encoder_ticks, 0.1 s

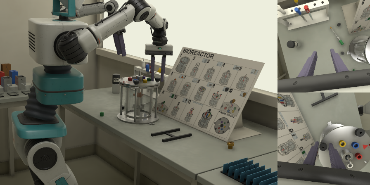R joints 122 -3 -132 65 -40 72 157, 524 -2 207, 0 0 -100, -95 33 0, 35. L joints 125 67 -106 109 97 -90 46, 466 340 282, 26 2 -97, 8 -100 0, 47. Torso joints 350. Base. Camera -319 -1715 607, 39 89 -24, 92 -39 4
3434,2009,550,2789,1590,2864,3830,35,3466,2805,843,3288,3153,1020,2570,47,350,0,0,2048

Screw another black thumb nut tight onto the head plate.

3428,2012,559,2785,1579,2870,3782,40,3466,2805,843,3288,3153,1020,2570,47,350,0,0,2048
